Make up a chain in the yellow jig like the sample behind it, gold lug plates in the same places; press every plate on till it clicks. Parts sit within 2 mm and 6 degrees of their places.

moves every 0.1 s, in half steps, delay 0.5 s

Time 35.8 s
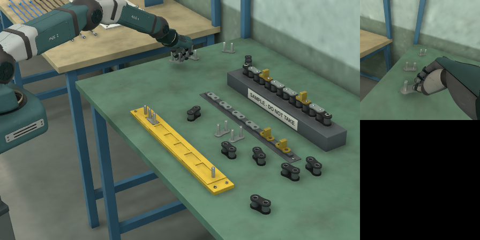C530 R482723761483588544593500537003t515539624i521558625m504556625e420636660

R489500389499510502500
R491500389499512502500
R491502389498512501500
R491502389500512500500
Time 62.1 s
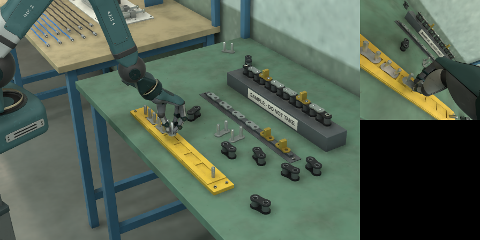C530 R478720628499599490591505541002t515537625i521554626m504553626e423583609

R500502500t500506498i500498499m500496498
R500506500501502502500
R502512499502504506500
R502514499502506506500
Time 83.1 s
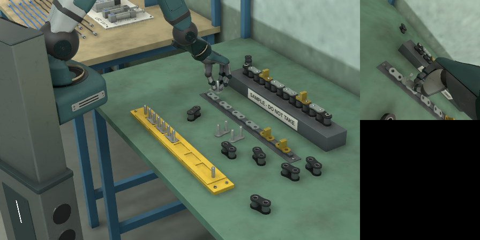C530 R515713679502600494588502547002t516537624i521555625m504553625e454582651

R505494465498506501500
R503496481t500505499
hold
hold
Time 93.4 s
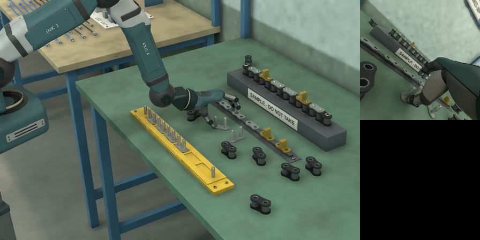C530 R518725652544588517582453531064t515507624i521586625m504586625e441610619

R496500493t500508500i500494500m500494500
R498500492497502505500t500514500i500487500m500488500
R498502494497502511500t500513500i500488500m500488500
R500502494495502518500t500511500i500488500m500488500
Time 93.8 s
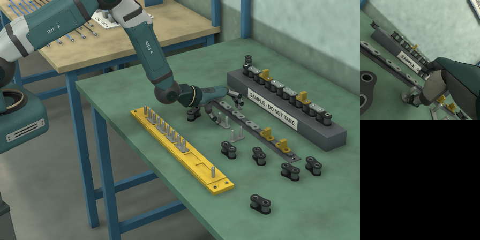C530 R521725657544588518582453533064t515507624i521586625m504586625e441612621

R502504491492502523500t500499500i500499500m501500500
R504504491489502528500t501503500i500497500m500499500
R501504489487502530500t500503500i500496500m500496500
R501504489487500530500t500504500m500495500
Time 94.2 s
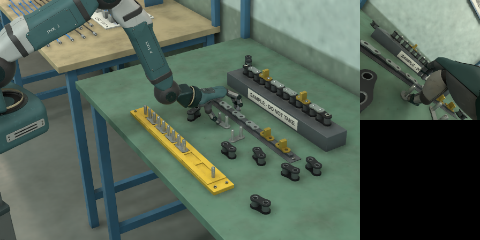C530 R520725656542589517583455533046t515516624i521577625m504578625e441611620

R501504489487502530500t500501500i500499500m500499500
R502504491489502528500t500504499i500497499m500499499
R502504493492502523500t500502500i500499500m500499500
R500502494493500514500t500502500i500498500
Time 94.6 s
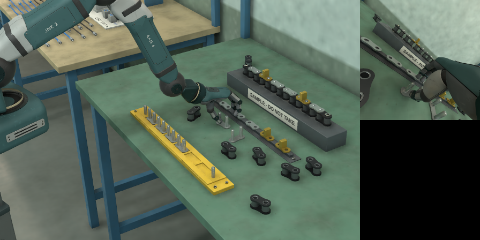C530 R520727654526596510590472534036t515522624i521571625m504573625e440608619

R501502496496500509500t500503500i500498500m500498500
R499500498t500499500i500501500m500501500
Rt500499500m500499500
hold
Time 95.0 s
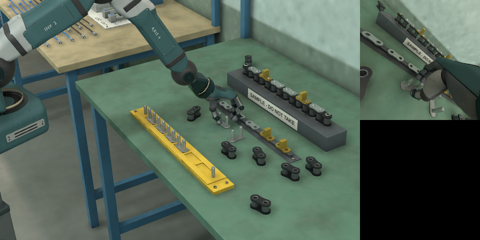C530 R519728652508600503593491534029t515525624i521568625m504569625e440607618

Rm500499500
Rt500504500i500496500m500495500
R502504499
R504506501i500496500m500495500
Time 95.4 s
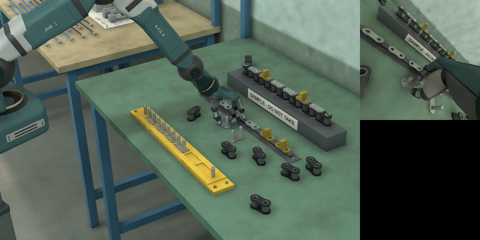C530 R519728651500600500594500534025t515527624i521566625m504568625e440608618

Rt500503500i500496500m500495500
Rt500503500i500496500m500495500
Rt500503500i500495500m500495500
Rt500503500i500495500m500495500
Rt500503500i500495500m500495500
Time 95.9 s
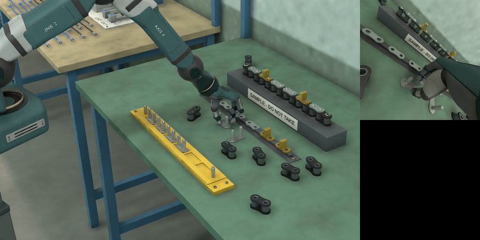C530 R519729651500600500594500534019t515529624i521564625m504563625e441608618

Rt500503500i500495500m500495500
Rt500504500i500495500m500496500
Rt500502500i500495500m500499500
Rt500503499i500498499m500499499
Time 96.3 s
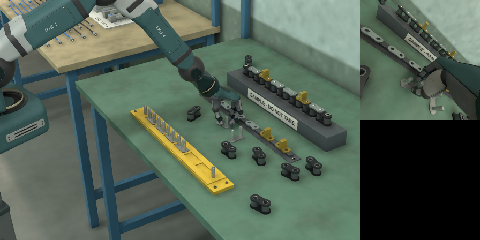C530 R520729651500600500594500534012t515532624i521560625m504558625e441608618

Rt500504498i500498498m500498498
R500498500t500503499i500499499m500499499
R500490500
R500478500
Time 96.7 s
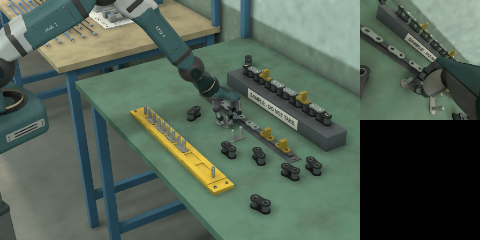C530 R520729651500600500594500534003t516535624i521554626m504553626e441608618

R500468500t500503499i499498499m500498499
R500476500
hold
Rt500504499
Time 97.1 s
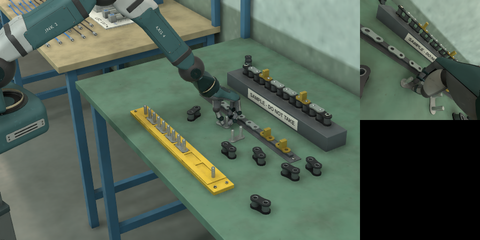C530 R520729651500600500594500534003t516535624i522554625m504553625e440608618

R500500500i500497499
R499498498t500505499
R495496491
R491492482498500501500
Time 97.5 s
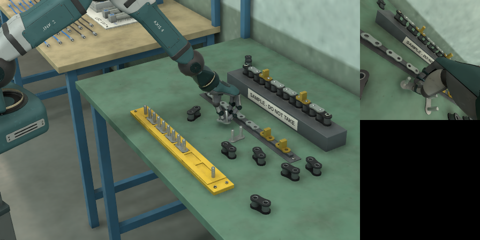C530 R520724651500600500594500534003t516535624i521553625m504552625e439605617

R480488464498502501500
R471486446498504499500
R461486426495504497500
R456488413493504498500
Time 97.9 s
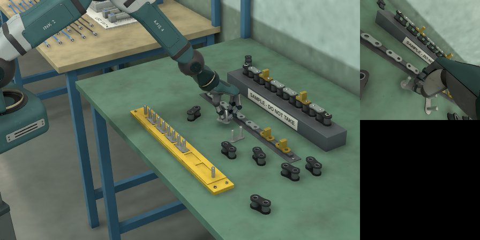C530 R520724651500600500594500534002t516536624i521553625m504552625e439605617

R452488405494506500500
R449488402494508500500
R450488400494510500500
R451488402494510500500
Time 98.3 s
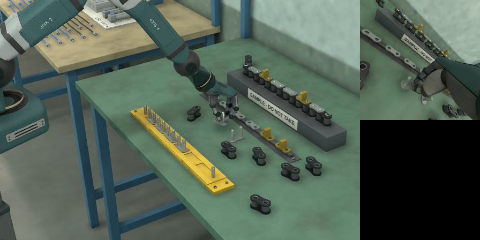C530 R515722642501600498595500533002t516536624i521553625m504553625e436598612

R454492407494510500500
R459496418494508500500
R470500436494506500500
R480504456496504501500
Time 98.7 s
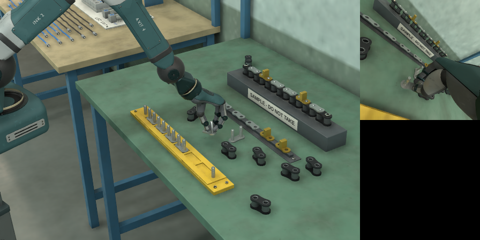C530 R506719625502600495596500529002t516536624i521553625m504553625e433592606

R489510476498504501500
R497512488
R501510496
hold
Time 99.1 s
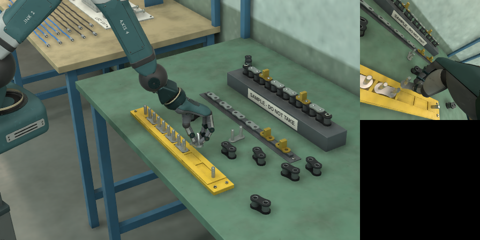C530 R495718605503599490598500522002t516536624i521553625m504553625e428586597

R500502500
hold
hold
R500500500
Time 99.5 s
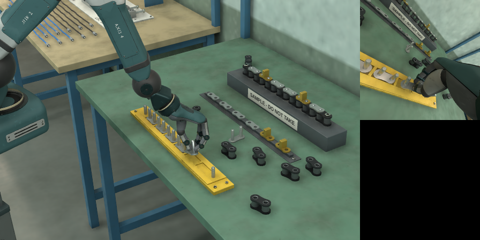C530 R493720601502599489598500520002t516536624i521553625m504553625e429587595

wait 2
R500502500501502502500
R500504500503506503500
R502506499508512506500
R503508497510516508500
R503510497508516508500
R501508498508512506500
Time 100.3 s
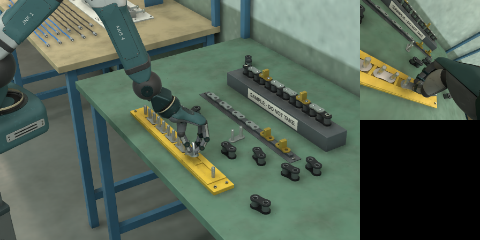C530 R494720601502599489598500520002t516536624i521553625m504553625e429587595

R500508500
R501506502501502502500
R503504505
R504502507500498500500
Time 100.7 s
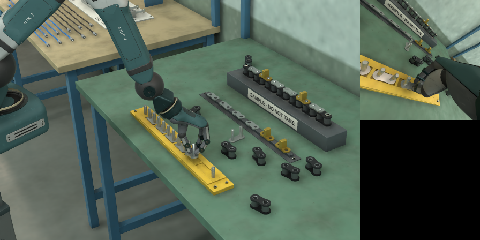C530 R494722601497600495599504511002t516536624i521553625m504553625e431588595

R500504506499498496500
R497508505500498494500
R499508502500498494500
R501506502500498494500
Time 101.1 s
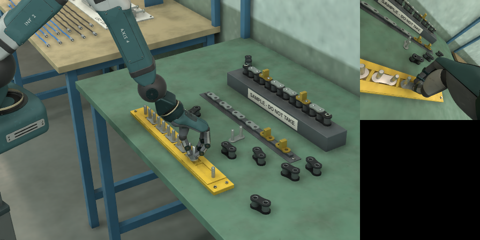C530 R494723601494600497600506508002t516536624i521553625m504553625e431589595

R501504502500498492500
R501502502499498490500
R496504499498498486500
R495504497500498484500t500503499i500499500m501498500
